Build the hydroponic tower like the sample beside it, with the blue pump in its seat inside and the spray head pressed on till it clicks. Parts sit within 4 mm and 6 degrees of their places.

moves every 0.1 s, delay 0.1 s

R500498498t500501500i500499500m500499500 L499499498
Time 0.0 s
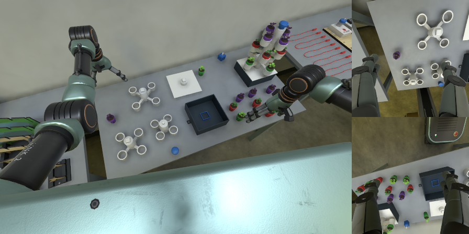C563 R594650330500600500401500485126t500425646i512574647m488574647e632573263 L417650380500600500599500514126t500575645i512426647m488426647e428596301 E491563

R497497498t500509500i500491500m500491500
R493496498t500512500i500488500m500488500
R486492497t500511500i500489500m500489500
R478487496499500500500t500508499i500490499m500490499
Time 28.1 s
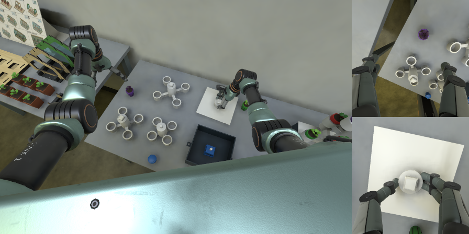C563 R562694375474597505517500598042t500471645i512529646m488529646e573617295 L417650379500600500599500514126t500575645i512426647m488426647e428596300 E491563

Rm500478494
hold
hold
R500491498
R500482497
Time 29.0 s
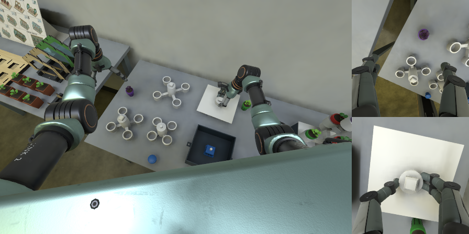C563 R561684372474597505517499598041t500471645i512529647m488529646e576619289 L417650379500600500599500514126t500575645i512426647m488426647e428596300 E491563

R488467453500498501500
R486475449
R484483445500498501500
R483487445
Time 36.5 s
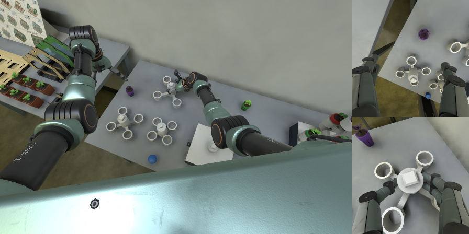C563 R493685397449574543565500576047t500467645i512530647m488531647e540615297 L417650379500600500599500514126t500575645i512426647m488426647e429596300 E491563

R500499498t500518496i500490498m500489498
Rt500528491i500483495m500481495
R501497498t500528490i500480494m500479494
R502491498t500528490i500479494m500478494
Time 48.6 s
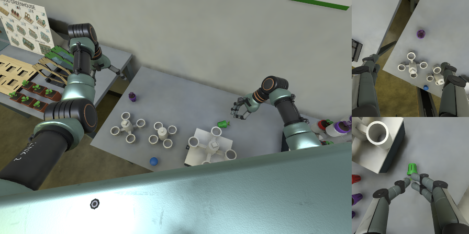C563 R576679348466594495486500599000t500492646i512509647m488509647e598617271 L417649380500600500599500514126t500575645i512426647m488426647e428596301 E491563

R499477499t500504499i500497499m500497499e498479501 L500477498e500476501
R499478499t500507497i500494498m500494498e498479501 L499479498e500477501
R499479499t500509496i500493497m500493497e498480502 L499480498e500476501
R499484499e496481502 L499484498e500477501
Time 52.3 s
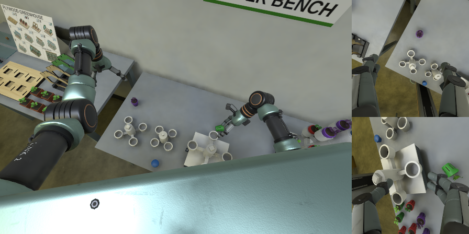C563 R559683328455587481554544572074t500454645i512544647m488544646e593622260 L417651380500600500599500514126t500575645i512426647m488426647e428596301 E491563

R511498502481529500500
R511498503481528500500
R511499503480528500500
R511498503480528500500
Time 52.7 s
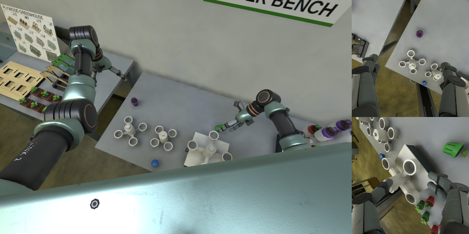C563 R563683329446581478576558530074t500454645i512545646m488545646e597619263 L417651380500600500599500514126t500575645i512426647m488426647e428596301 E491563

R510498502480528499500
R511498502480528499500
R511498502479528500500
R511498502480527500500
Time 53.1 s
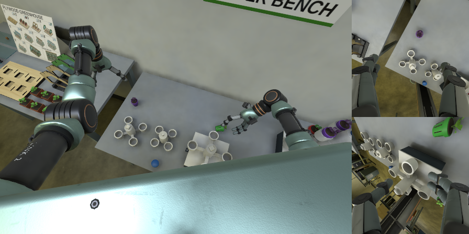C563 R567683330439576478579560487074t500454645i512545646m488545646e599617266 L417651380500600500599500514126t500575645i512426647m488426647e428596300 E491563

R511498502480527500500
R512497503479528500500
R512497503479527500500
R512497503478527500500
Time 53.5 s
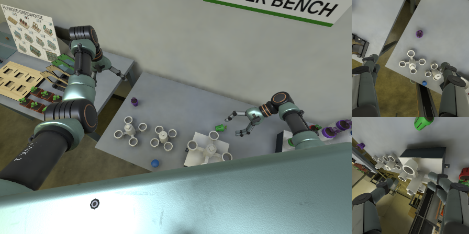C563 R572682332430569483562548437074t500454645i512545646m488545646e602615267 L417651380500600500599500514126t500575645i512426647m488426647e428596301 E491563

R511498502480525500500
R510497502482522500500
R509498501485518500500
R506498501489514500500
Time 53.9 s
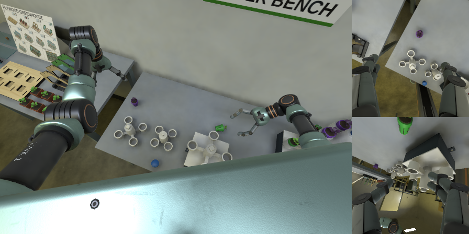C563 R576681333425565489537528411074t500454645i512545646m488545646e605613267 L417651380500600500599500514126t500575645i512426647m488426647e428596301 E491563

R504498500493509500500
R502498499496505500500
hold
hold
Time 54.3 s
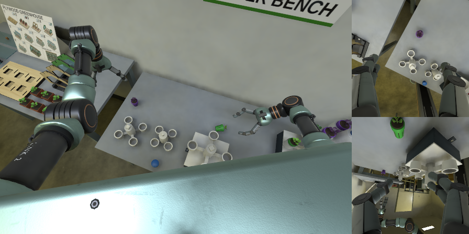C563 R579681334423564494520514403074t500454645i512545646m488545646e606612267 L417651380500600500599500514126t500575645i512426647m488426647e428596301 E491563

hold
B504501500
B515502500
B529504500
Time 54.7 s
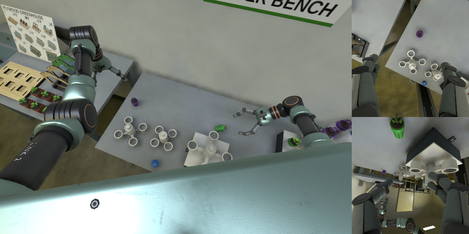C563 R579681335423564494519514403074t500454645i512545646m488545646e606612267 L417650380500600500599500514126t500575645i512426647m488426647e428596301 E491563

B537506500
B536506500
B525504500
hold
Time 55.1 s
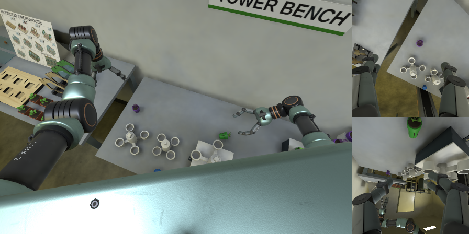C563 R579681334423564493519513403074t500454645i512545646m488545646e607612264 L417652379500600499599500514126t500575645i512426647m488426647e429595298 E491563

hold
hold
hold
hold
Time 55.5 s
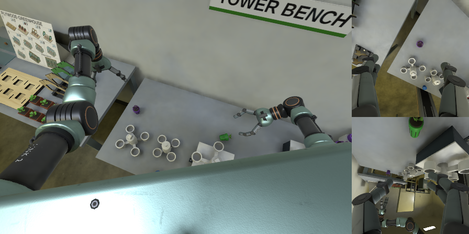C563 R579680334423564494520514403074t500454645i512545646m488545646e606611267 L417649380500600500599500514126t500575645i512426647m488426647e428597302 E491563

hold
hold
hold
hold
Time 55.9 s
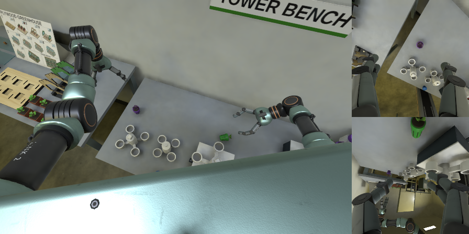C563 R579681334423564493519514403074t500454645i512545646m488545646e606612266 L417651379500600499599500514126t500575645i512426647m488426647e429595299 E491563

hold
hold
R499502501 L499503500
R498508501e498510503 L499509501e500506502
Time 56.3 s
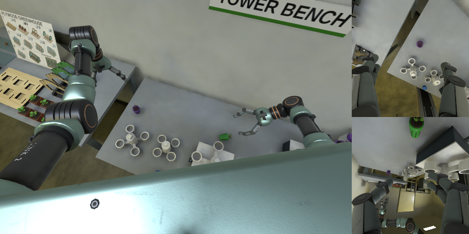C563 R579681334423564494519514403074t500454645i512545646m488545646e606612267 L417650380500600500599500514126t500575645i512426647m488426647e428596301 E491563

R498516500e499518501 L499516500e500516501
R499522498e499524501 L499523498e500522501
R500526498e496524504 L500526498e500521501
R500525498e496524504 L500525497e500520501
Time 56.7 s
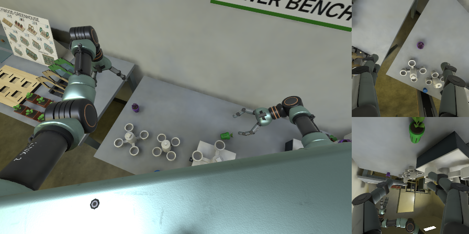C563 R579682334423564494520514403074t500454645i512545646m488545646e606611267 L417651380500600500599500514126t500575645i512426647m488426647e428594301 E491563

R499521499e498522503 L499522498e500519501
R499517500e500521501 L499518499e500518502
R499519499e499521501 L499519499e500519502
R499520499e499522501 L499519498e500520501
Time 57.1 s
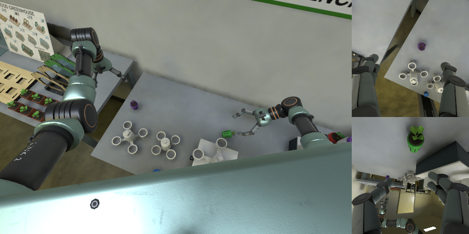C563 R579682334423564494520514403074t500454645i512545646m488545646e605611267 L417652380500600500599500514126t500575645i512426647m488426647e428595301 E491563

R499520499e499522502 L499520498e500519501
R499520499e499522502 L499520498e500519501
R500519499e500521501 L500520499e500519502
R500516499e502520500 L500516499e500519502
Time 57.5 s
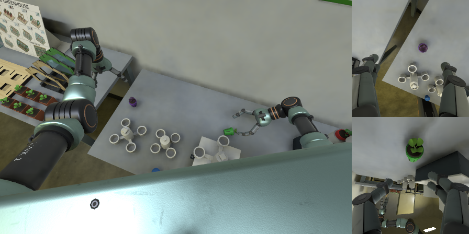C563 R579683334423564494519514403074t500454645i512545646m488545646e605611268 L417652380500600500599500514126t500575645i512426647m488426647e428595301 E491563

R499510499e503517499 L500511499e500516502
R499504499
L499499498
hold
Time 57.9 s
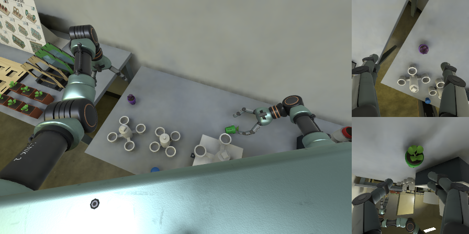C563 R579681334423564494519514403074t500454645i512545646m488545646e606612267 L417650380500600500599500514126t500575645i512426647m488426647e428596301 E491563

hold
hold
R499506498500501500500t500505500i500495500m500495500
R499515497500503500500
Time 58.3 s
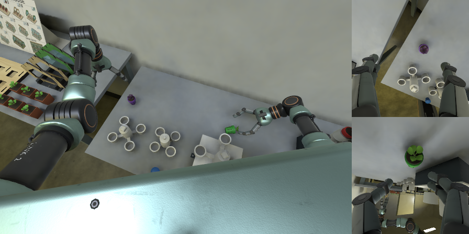C563 R579681334423564494519514403074t500454645i512545646m488545646e606612267 L417650380500600500599500514126t500575645i512426647m488426647e428596301 E491563

R498524496500504500500t500505500i500495500m500495500
R498528496500503500500t500505500i500495500m500495500
R499526498500502500500t500505500i500495500m500495500
R499521499t500505500i500495500m500495500
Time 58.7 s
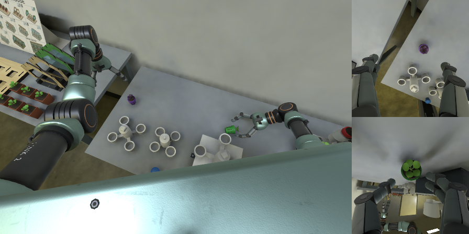C563 R578690333423563497515514402064t500459645i512540647m488540647e602614269 L417650380500600500599500514126t500575645i512426647m488426647e428596301 E491563

R499513499t500505500i500495500m500495500
R499505499t500505500i500495500m500495500
Rt500505500i500495500m500495500
Rt500505500i500495500m500495500
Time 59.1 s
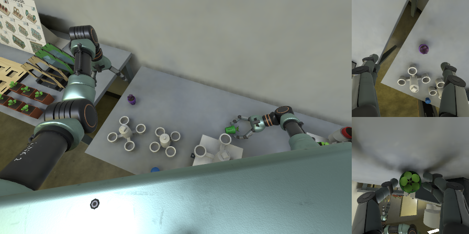C563 R578696333422563497514514402051t500466646i512534647m488533647e598616273 L417650380500600500599500514126t500575645i512426647m488426647e428596301 E491563

Rt500505500i500495500m500495500
Rt500505500i500495500m500495500
Rt500505500i500495500m500495500
Rt500500499i500499500m500500499
Rt500504499i500498499m500498499
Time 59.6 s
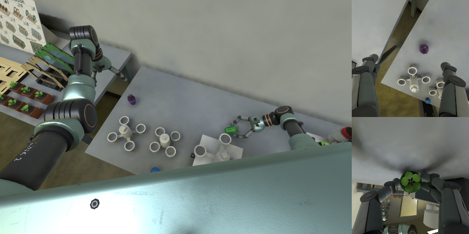C563 R578696333423563497515514402041t500470646i512528647m488529647e598616273 L417650380500600500599500514126t500575645i512426647m488426647e428596301 E491563

Rt500507498i500496499m500495499
R499499500t500510498i500494499m500493499
Ri500493499
Rm500492499
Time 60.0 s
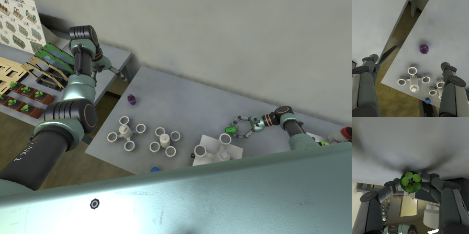C563 R578696333423563497514514402040t500472645i512528647m488529646e598616273 L417650380500600500599500514126t500575645i512426647m488426647e428596301 E491563

hold
hold
R499494499
R500489499
R500481499
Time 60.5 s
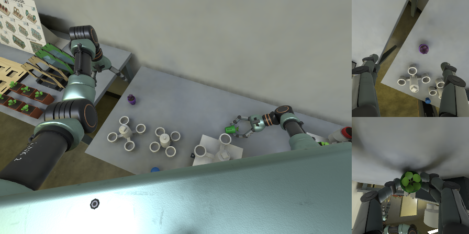C563 R578695334423563497515514402040t500472645i512528647m488528647e598616272 L417650380500600500599500514126t500575645i512426647m488426647e428596301 E491563

R500475499
R499474499
R499479499
R499487499
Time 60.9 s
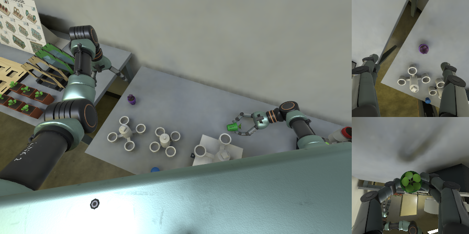C563 R578686334423564497515514402040t500472645i512528647m488528647e604614267 L417650380500600500599500514126t500575645i512426647m488426647e428596301 E491563

R500493499
hold
R499498499
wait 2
R500498499
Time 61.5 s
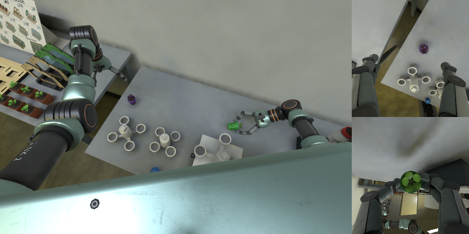C563 R578684334423563497514514402040t500472645i512528647m488528647e606612265 L417650380500600500599500514126t500575645i512426647m488426647e428596301 E491563

R500495499e499497501 L500495499e500494502
R500488499e499490501 L500489499e500487502
R499481499e499483501 L499481499e500480501
R499474498e501478500 L499475498e500477501
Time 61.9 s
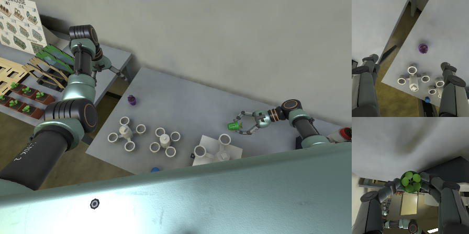C563 R578684334423563497514514402040t500472645i512528647m488528647e606612265 L417650380500600500599500514126t500575645i512426647m488426647e428595301 E491563

R499471498e502476499 L499471498e500476501
R500474499e501477500 L499474498e500476501
R500477499e499479502 L499478498e500476502
R499476500e499478502 L499477499e500475502
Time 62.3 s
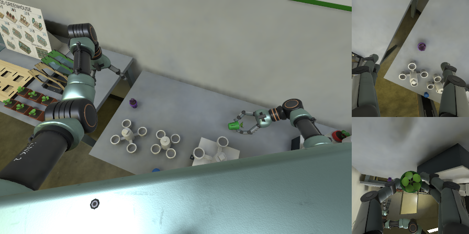C563 R578682334423563497514514402040t500472645i512528647m488528647e607613264 L417649380500600500599500514126t500575645i512426647m488426647e428597301 E491563

R499478499e498479502 L499478499e500476501
R499478499e498479502 L500478498e500476501
R499477499e498479502 L500478498e500476501
R499476499e499478502 L500476498e500475502
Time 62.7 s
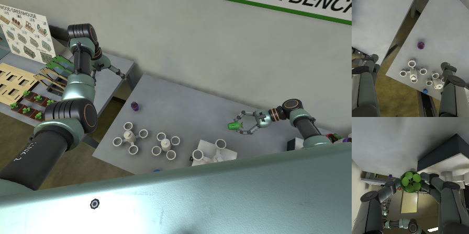C563 R578682333423563497514514402040t500472645i512528647m488528647e607613264 L417649380500600500599500514126t500575645i512426647m488426647e428597301 E491563

R499479499e498480502 L499479499e500476501
R499484499e495482504 L499484499e500477501
R499491499e495490504 L499492498e500485501
hold
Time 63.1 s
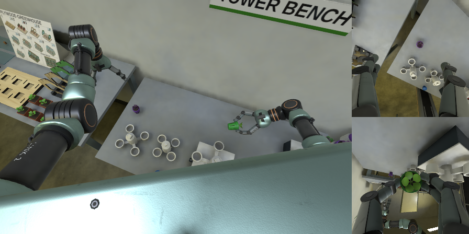C563 R578683334423563497514514402040t500472645i512528647m488528647e606612265 L417650380500600500599500514126t500575645i512426647m488426647e428595301 E491563

hold
hold
hold
R496497496502497499500
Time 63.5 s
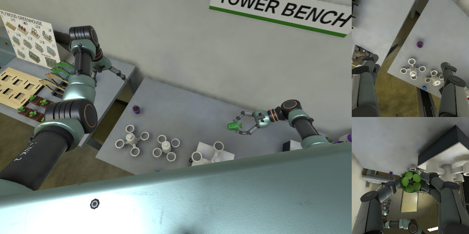C563 R578684334423563497514514402040t500472645i512528647m488528647e605612265 L417651380500600500599500514126t500575645i512426647m488426647e428596300 E491563

R492496493505493498500
R486495489508487496500
R482494486511483495500
R476493482515478495500
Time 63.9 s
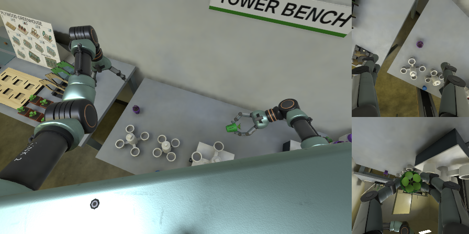C563 R574683331426567493528521406040t500472645i512528647m488528647e606613263 L417651380500600500599500514126t500575645i512426647m488426647e428596301 E491563

R473493480517475495500
R470493480519473495500
R471494480520472495500
R472495480522472496500
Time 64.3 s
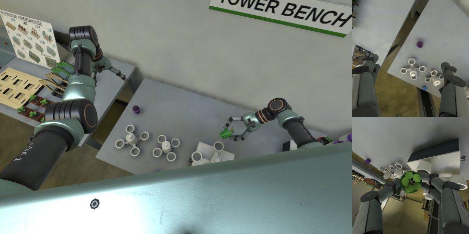C563 R565681324434574486556536425040t500472645i512528647m488528647e605614256 L417651380500600500599500514126t500575645i512426647m488426647e428596301 E491563

R472495481522473496500
R472495482523473497500
R474495482523473497500
R475496482523474498500
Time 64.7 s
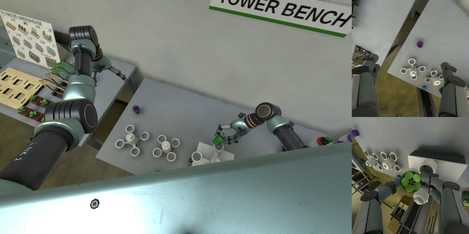C563 R553680316445583488582550472040t500472645i512528647m488528647e602616248 L417651380500600500599500514126t500575645i512426647m488426647e428596301 E491563

R475496483523475498500
R476497483523475498500
R477497483524475498500
R477498483524474498500
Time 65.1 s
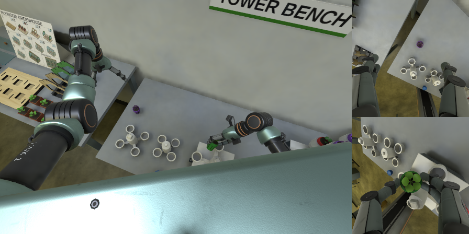C563 R543679310452587497585548520040t500472645i512528647m488528647e596619237 L417651380500600500599500514126t500575645i512426647m488426647e428596301 E491563

R478499484524475497500
R477501483525475496500
R478502483525475496500
R480503484522477496500
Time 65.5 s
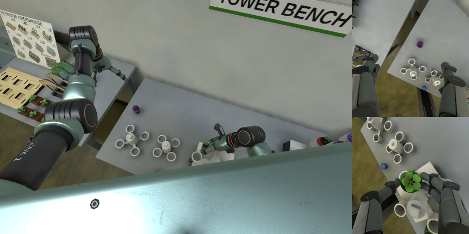C563 R534679303454588511572529563040t500472645i512528647m488528647e583620222 L417651380500600500599500514126t500575645i512426647m488426647e428596301 E491563

R482505484520479495500
R485508486517483495500
R489510489513487496500
R494509493508492497500
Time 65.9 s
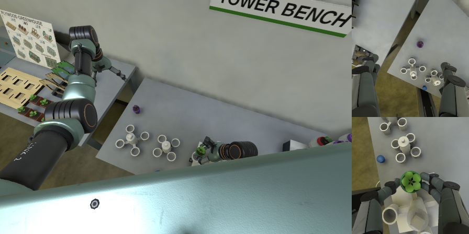C563 R527682298456587522553505585040t500472645i512528647m488528647e568618209 L417651380500600500599500514126t500575645i512426647m488426647e429596301 E491563

R498506496
R500503498501499500500
hold
hold
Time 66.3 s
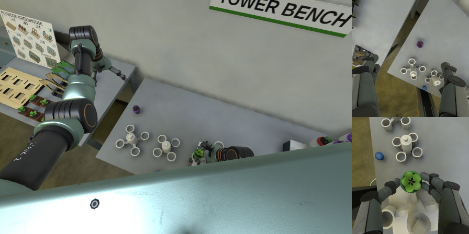C563 R526684297456587524548500587040t500472645i512528647m488528647e563617206 L417651380500600500599500514126t500575645i512426647m488426647e429596301 E491563

R500499499
R500500499
R500504499 L500499499
R500509500
R499514500
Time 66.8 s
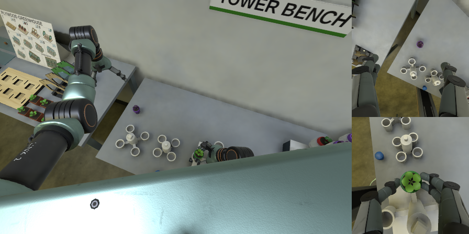C563 R526685297456587524548500587040t500472645i512528647m488528647e563617206 L417651380500600500599500514126t500575645i512426647m488426647e429596301 E491563

R499516500
R500516499
R500512499
R500508498
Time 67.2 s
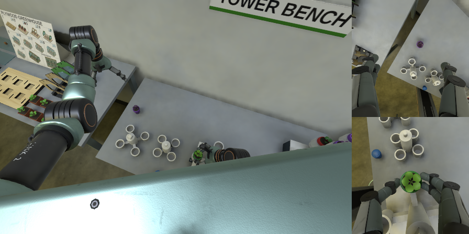C563 R526691297456587524548500587040t500472645i512528647m488528647e562618208 L417651380500600500599500514126t500575645i512426647m488426647e429595301 E491563

R500504499
hold
hold
hold
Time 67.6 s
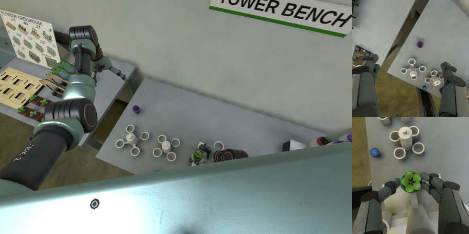C563 R526694297456587524548500587040t500472645i512528647m488528647e562618208 L417651380500600500599500514126t500575645i512426647m488426647e429595301 E491563

hold
hold
R501499499
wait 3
Rt500504499i500496499m500496499
R500498499t500499500i500499500m500499500
R500492499t500498500i500502500m500502500
R501485499t500498500i500503500m500503500
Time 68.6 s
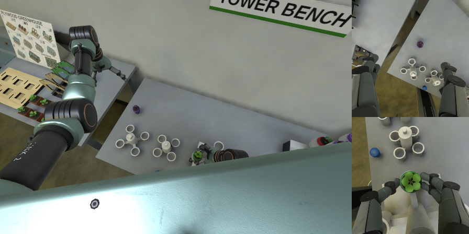C563 R526694297456587524548500587041t500471645i512528647m488529647e563618208 L417651380500600500599500514126t500575645i512426647m488426647e429595301 E491563

R503474500500501499500t500497500i500505500m500505500
R508465500t500493500i500508500m500508500
R521462504499504497500t500485500i500515500m500514500
R536466508497508496500
